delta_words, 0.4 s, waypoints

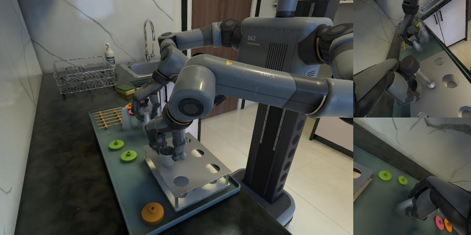R -114 344 641, -1 100 1, -98 -1 -22, 23, tips 17 26 124, 25 66 125, 6 65 125, -13 41 66. L -28 329 420, 2 100 0, 70 -2 -72, 33, tips 17 -21 124, 26 -69 125, 6 -71 125, -14 -43 56. Base. Camera 428, -1 48 88, 100 2 0

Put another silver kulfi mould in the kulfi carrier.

R right 0 tipnear 1 ccw 1 close 16t500507498i500496500m500496500r500500500 L down 2 close 14t501483496i499508498m500509497r500500500 B500500500
